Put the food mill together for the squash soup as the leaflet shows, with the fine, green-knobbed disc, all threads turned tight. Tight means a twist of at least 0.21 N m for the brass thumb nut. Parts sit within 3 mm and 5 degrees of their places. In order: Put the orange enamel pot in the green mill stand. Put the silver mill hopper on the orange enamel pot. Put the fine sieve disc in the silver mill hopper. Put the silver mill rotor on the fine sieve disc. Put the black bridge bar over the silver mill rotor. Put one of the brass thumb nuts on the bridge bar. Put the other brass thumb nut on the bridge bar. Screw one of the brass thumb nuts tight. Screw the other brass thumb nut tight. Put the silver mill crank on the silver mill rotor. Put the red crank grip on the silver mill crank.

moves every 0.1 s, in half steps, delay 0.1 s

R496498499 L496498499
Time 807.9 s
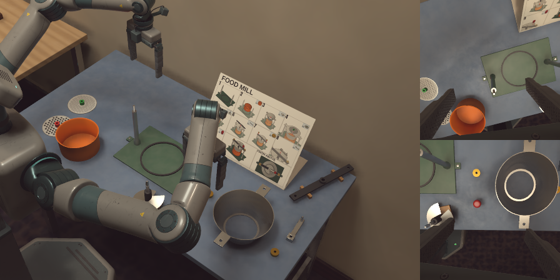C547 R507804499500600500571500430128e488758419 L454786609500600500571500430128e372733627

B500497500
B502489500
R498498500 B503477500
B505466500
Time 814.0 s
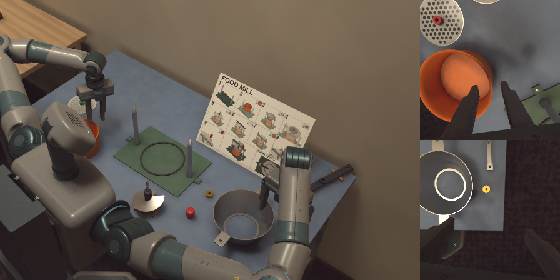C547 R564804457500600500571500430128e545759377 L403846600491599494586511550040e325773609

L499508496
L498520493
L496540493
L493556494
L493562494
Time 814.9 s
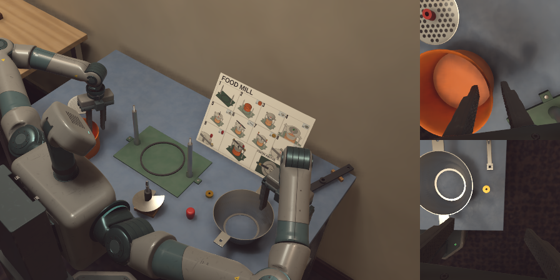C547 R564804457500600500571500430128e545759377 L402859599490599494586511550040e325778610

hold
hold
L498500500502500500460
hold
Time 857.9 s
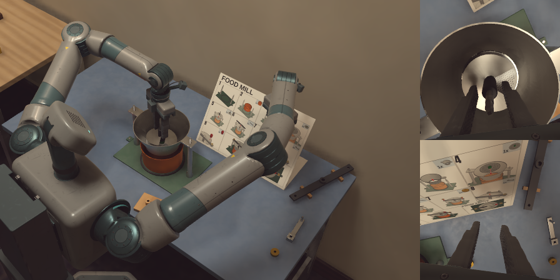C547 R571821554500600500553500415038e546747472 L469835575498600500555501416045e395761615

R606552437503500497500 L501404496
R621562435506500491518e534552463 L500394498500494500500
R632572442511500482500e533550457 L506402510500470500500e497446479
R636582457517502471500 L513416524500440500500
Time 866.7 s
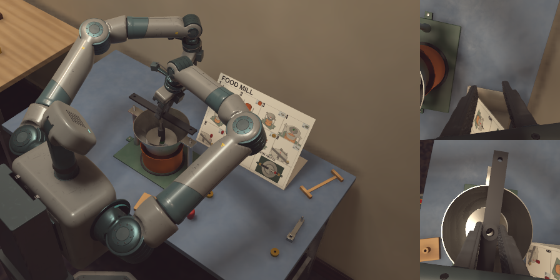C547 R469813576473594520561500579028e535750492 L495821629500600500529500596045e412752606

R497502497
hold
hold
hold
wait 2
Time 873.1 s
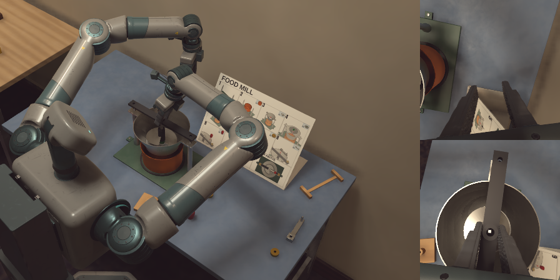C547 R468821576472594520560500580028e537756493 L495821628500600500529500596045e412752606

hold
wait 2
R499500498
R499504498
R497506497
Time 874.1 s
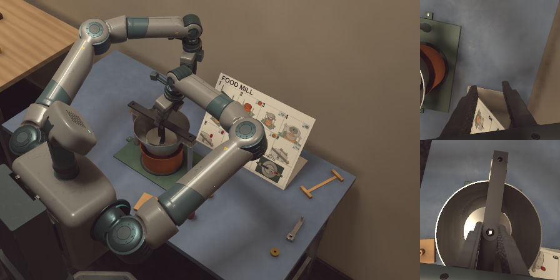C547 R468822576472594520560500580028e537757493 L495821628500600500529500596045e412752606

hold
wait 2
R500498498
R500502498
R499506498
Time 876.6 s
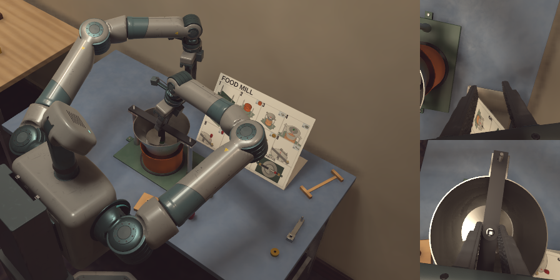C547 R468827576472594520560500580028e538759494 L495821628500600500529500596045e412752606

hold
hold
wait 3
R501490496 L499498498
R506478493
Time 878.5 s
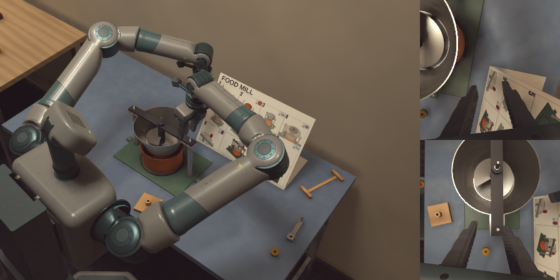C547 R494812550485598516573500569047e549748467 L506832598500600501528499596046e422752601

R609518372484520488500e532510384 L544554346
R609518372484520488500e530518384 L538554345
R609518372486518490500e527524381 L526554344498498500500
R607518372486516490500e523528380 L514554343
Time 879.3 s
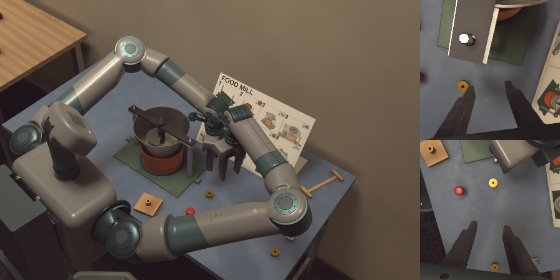C547 R531818509497600503585500553047e558753426 L516851548500600500526500596055e445754584

R555510433 L489548425
R538506456 L492538459
R518502476 L494524484
L495512495
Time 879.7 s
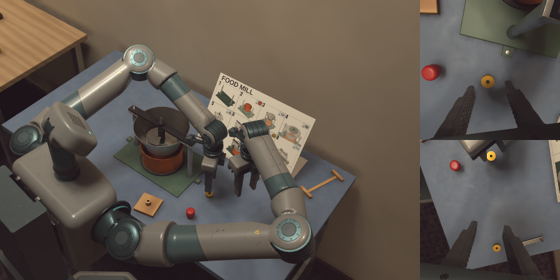C547 R542821497499600501587500550047e558758413 L515859533500600500526500597055e452757578

R499498496498500500500
hold
hold
hold
R498498501
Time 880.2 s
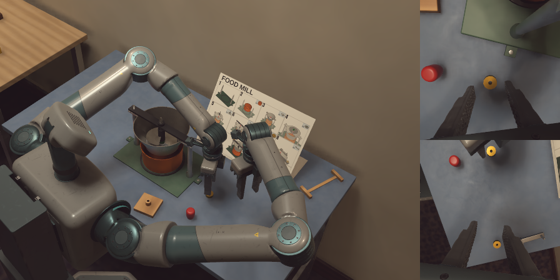C547 R543821495500600500587500550047e558759412 L515861532500600500526500597055e452758578

hold
R495496505 L496498501
L495498503
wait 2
R498498501
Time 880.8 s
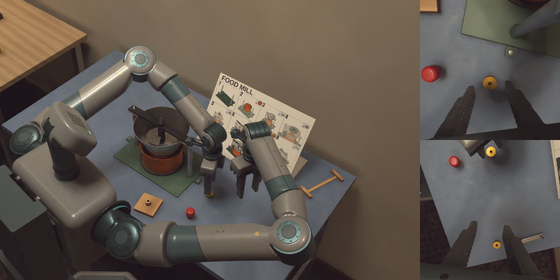C547 R543821496500600500587500550047e558759413 L515861533500600500526500597055e452758578

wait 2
L499504498502498499500
L499514496
R496498499 L499532494
L499548496
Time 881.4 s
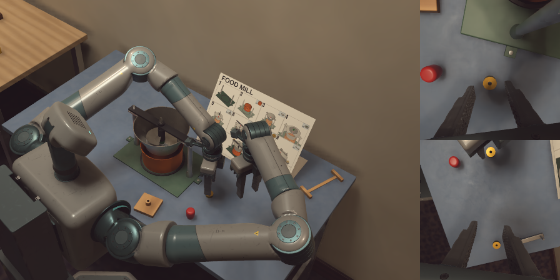C547 R543821496500600500587500550047e558759413 L515862532500600500525500597055e452758578

L500552500e515534496
L498550500e514530495
L498538500
L498524500
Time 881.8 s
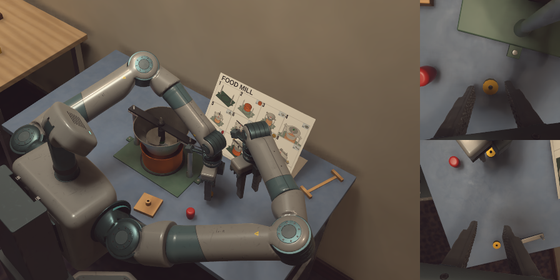C547 R543821496500600500587500550047e558759413 L515870532500600501525499597055e455763577

L498512500
hold
hold
L496500501500500500460
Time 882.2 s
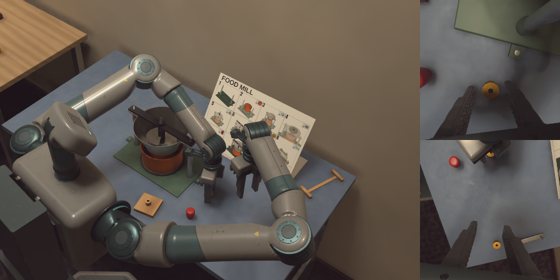C547 R543821496500600500587500550047e558759413 L515873532500600501525499597055e456764577

L496498501500500500460
L496498501500500500462
hold
L498498500
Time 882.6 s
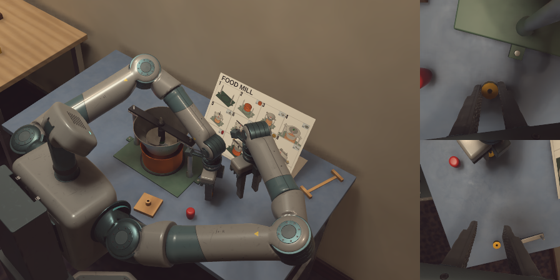C547 R543821496500600500587500550047e558759413 L515873532500600501525499597029e456765577

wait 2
L498486500
L496470499500496500500
L488432499500480500500
L473396500500458500500
L452366501500436500500
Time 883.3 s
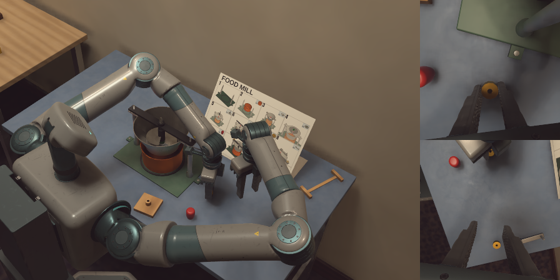C547 R543821496500600500587500550047e558759413 L515870532500600501522499598029e455762577

L432352502500418500500e431374506
L416348508500404500500e415366504
L407350516498396501500e401364502
L402360530498390501500e388374504
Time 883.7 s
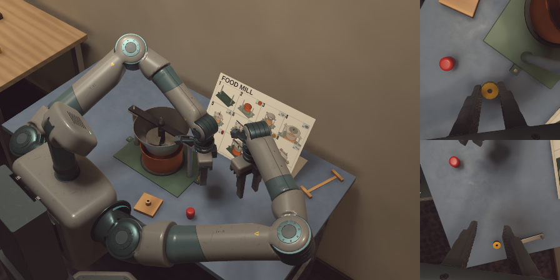C547 R543821496500600500587500550047e558759413 L506848532501600501482499598029e444743578

L397370543498388501500
L393386558500386502500
L391398574500386502500
L388414588499384504500
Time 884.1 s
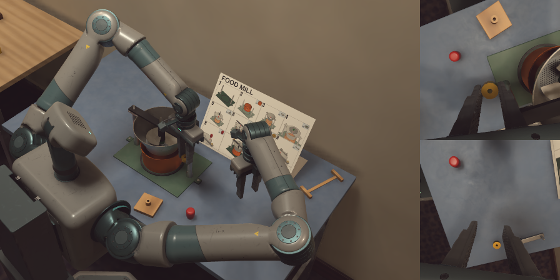C547 R543821496499600500587500550047e558759413 L490826538501600500428501569029e424722578

L387428600499384504500
L384446612500386502500e355468530
L386460620500386502500e353508561
L388474629500386502500e356542584
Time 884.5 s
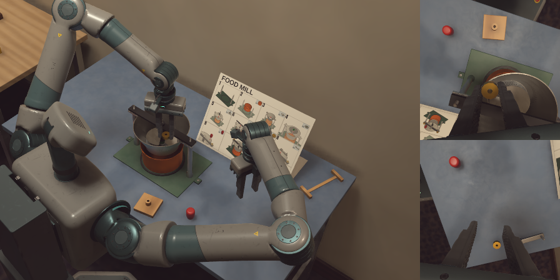C547 R543821496500600500587500550047e558759413 L473814553500600500401500512029e400711581

L391486636500386502500e362566592
L397498642501386502500e369570579
L404508641501388502500e379572565
L415516629501396502500
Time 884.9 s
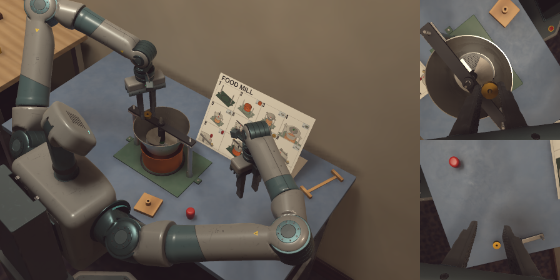C547 R543821496500600500587500550047e559759413 L455810574501600499413500451029e375719594

L429522612501410502500e421554536
L451526581501436502500e451546531
L471528551501462502500e475540527
L486522523e493528519
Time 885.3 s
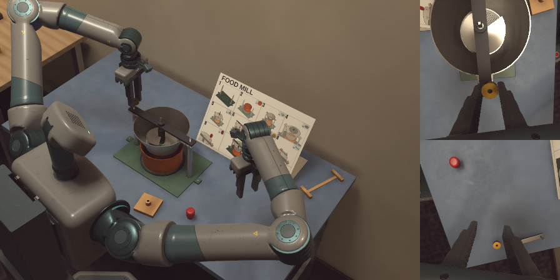C547 R543820496500600500587500550047e558759413 L443813592500600499449499414029e360728601

hold
L496504501
L496500499500498500500
hold
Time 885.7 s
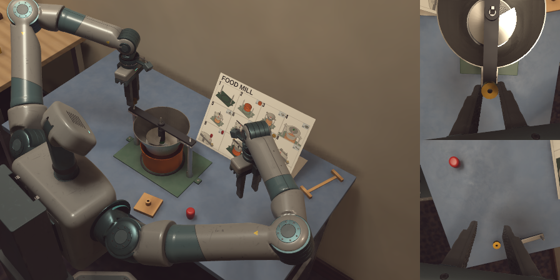C547 R543821496500600500587500550047e558759413 L442816596500600499455499410029e359732603

hold
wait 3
L500498498
hold
hold
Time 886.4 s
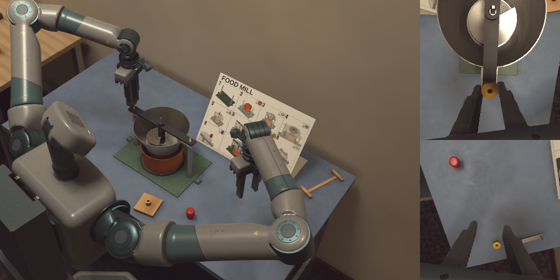C547 R543821496500600500587500550047e558759413 L442817596500600499456499410029e358732603

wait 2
L499500498
L498504500
L498508500
L496510499
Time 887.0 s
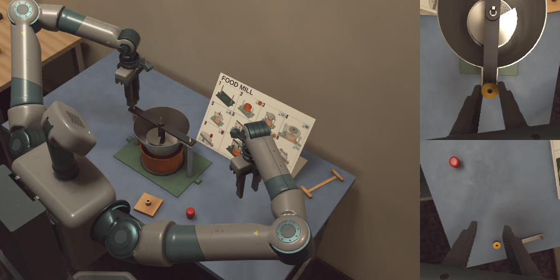C547 R543821496500600500587500550047e558759413 L442817596500600499456499410029e359732603

L496512499502500499500
L498512500
L498512500
L499512498500500500500
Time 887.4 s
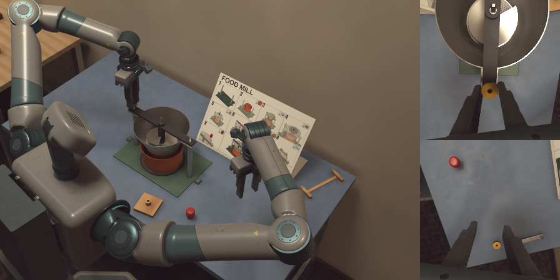C547 R543821496500600500587500550047e558759413 L442819596500600500456500410029e359733603

L499512498
L499514498
L499512498
L499512498
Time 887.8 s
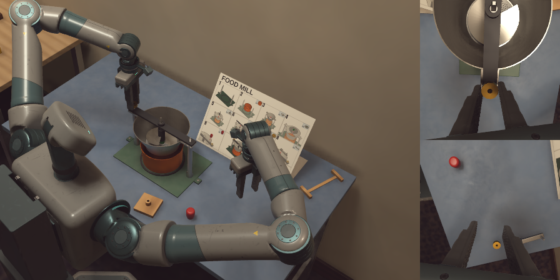C547 R543821496500600500587500550047e558759413 L442821596500600500456500410029e359733604

hold
hold
L499498498
hold
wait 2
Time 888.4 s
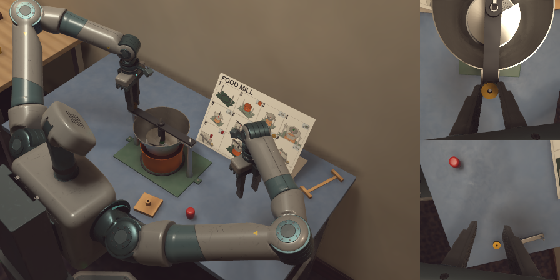C547 R543821496500600500587500550047e559759413 L442822596500600500456500410029e360734604

hold
hold
L499498498500500500518
hold
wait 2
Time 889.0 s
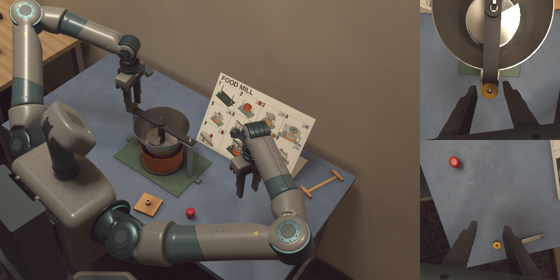C547 R543821496500600500587500550047e558759413 L442822596500600500456500410047e360734604

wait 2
R506508491
R517520481
R541546460
R559568442
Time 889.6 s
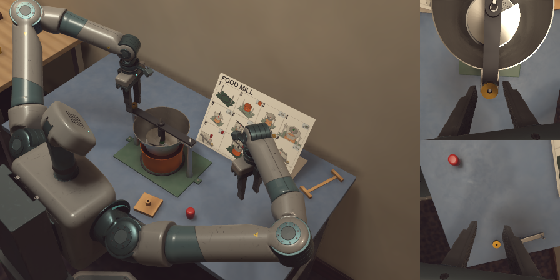C547 R544822495500600500587500550047e559760412 L442822596500600500456500410047e360734604

R578588424 L499498498
R588602417500500500507e491568418
R591612415e487564419
R585616420
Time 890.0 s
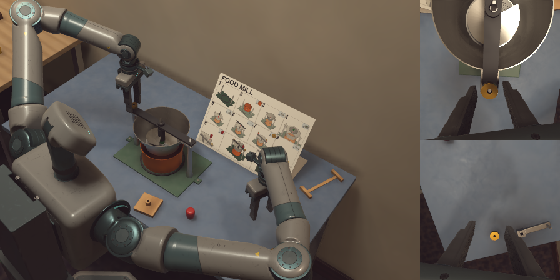C547 R557837483499600500587501550054e558770400 L442822596500600500456500410047e360734604

R568612432
R552604449
R530582468
R516558483
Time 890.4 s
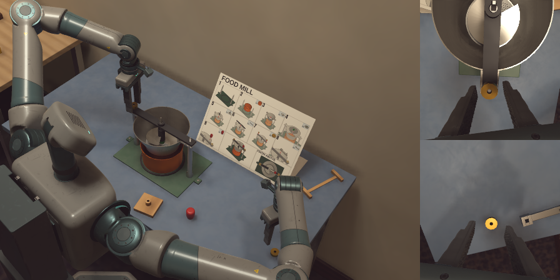C547 R569855473499600500587501550054e556779390 L442822595500600500456500410047e360734604

R506532493501500496500
R499514498
hold
hold
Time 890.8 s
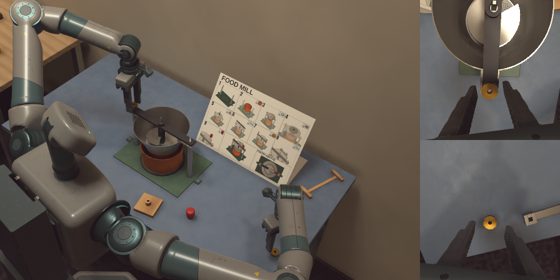C547 R570861472500600500587500550054e556782388 L442822596500600500456500410047e360734604

hold
R500506500
R500514500500498500500
R500532498
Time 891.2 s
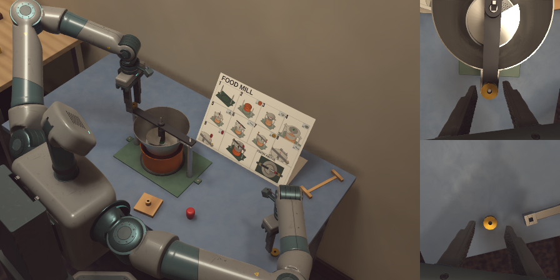C547 R570862472500600500587500550054e556782388 L442822596500600500456500410047e360734604

R499546498
R498552500500500500500
R498550500
R498536501e505504512
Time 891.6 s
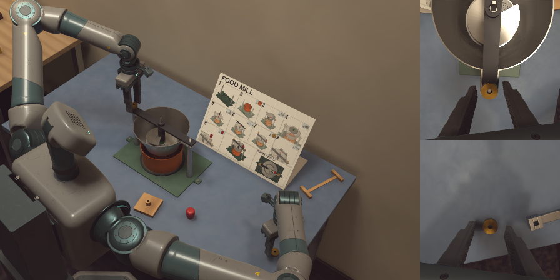C547 R570869472500600500586500551054e557785389 L442822596500600500456500410047e360734604

R498524500
R498510500500500500500
hold
hold
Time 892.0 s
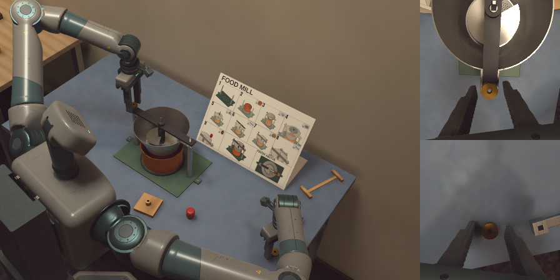C547 R570873472500600500586500551054e557785390 L442822596500600500456500410047e360733604

R498498500500500500460
R498498500500500500460
R498498500500500500460
R498498500500500500490
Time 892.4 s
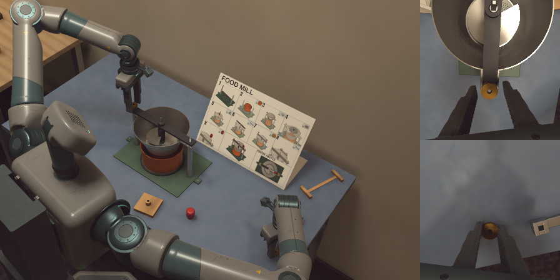C547 R570873472500600500586501551028e557785390 L442822596500600500456500410047e360733604

R498498500500500500490
R498498500500500500490
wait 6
R499498498
hold
hold
R499488498
R496474501500496498500
R487452511500480498500
R472432528500458500500
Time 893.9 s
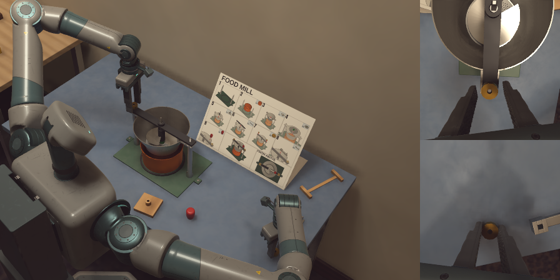C547 R570872472500600500586500552028e557785390 L442822596500600500456500410047e360733604

R449420558500430500500
R426414583498410500500e523456576
R409416601498396500500e527448601
R401416610498392500500e525444615
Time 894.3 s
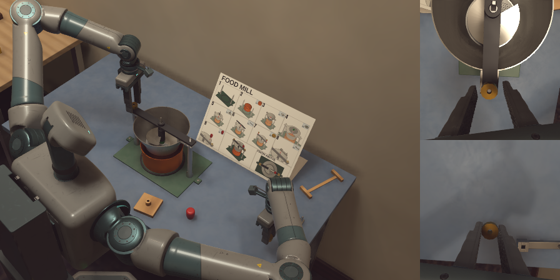C547 R562859481500600500560500580028e558781395 L442822595500600500456500410047e360733604

R397418611500390502500e520442622
R396420613500390502500
R394422612500390502500
R396422615500390500500
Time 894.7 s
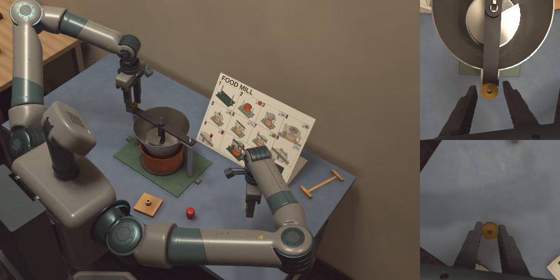C547 R546846499501600499502501600028e562771414 L442822596500600500456500410047e360734604

R396424615500390500500e492450642
R396424615500390502500e483450646
R396424615500390502500e475454644
R395424616501390502500e467460644
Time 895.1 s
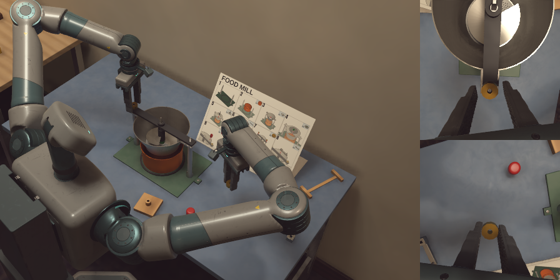C547 R529834517501600499443502582028e561763437 L442822596500600500456500410047e360734604

R396428615501390502500e461468643
R396430613502390500500e453472641
R397434611500390500500e445476639
R401440610500392500500e441484634
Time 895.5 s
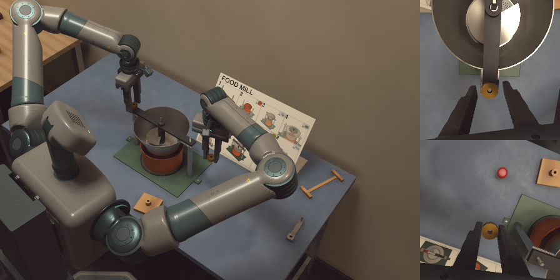C547 R512823536501600499406501534028e555756460 L442822596500600500456500410047e360734604

R412452598500404500500e442492618
R429468581502418500500e452502597
R451488556502442500500e467508566
R472504530502464500500
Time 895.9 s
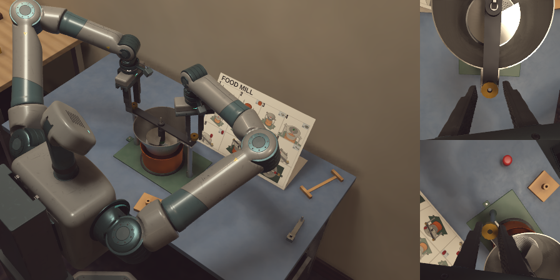C547 R498815552502600500402501482028e545754480 L442822596500600500456500410047e360734604

R486508513
hold
hold
hold
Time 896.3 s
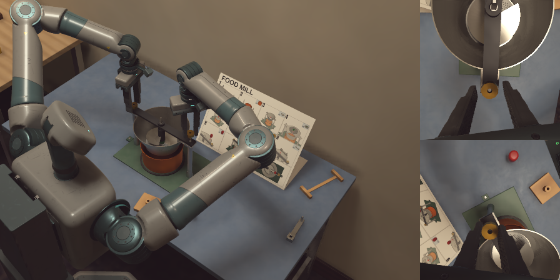C547 R496817555501600500404501471028e543755485 L442822596500600500456500410047e360733604

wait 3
R501498496
R501498494
R502498492
R501498494
hold
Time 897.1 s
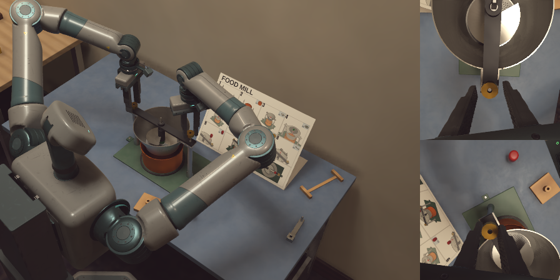C547 R496817555501600500404501471028e543755485 L442822596500600500456500410047e360734604

hold
hold
R500502498
R500504498500500502500
R500508498
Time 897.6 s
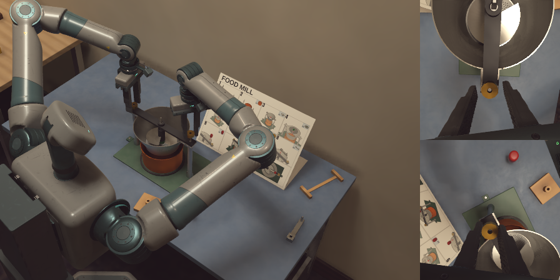C547 R496817555501600500404501471028e543755484 L442822596500600500456500410047e360734604

R500510498
R500512498
R500512498
R500514498
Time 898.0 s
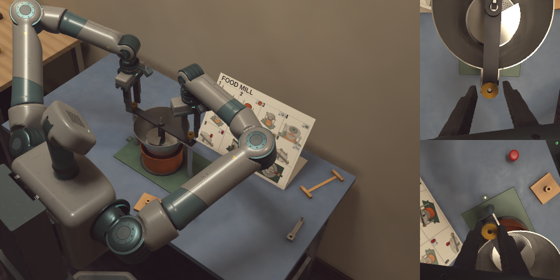C547 R496819555500600500404500471028e543757485 L442822596500600500456500410047e360734604

R499514498
R499514498
R500514498
R500510498
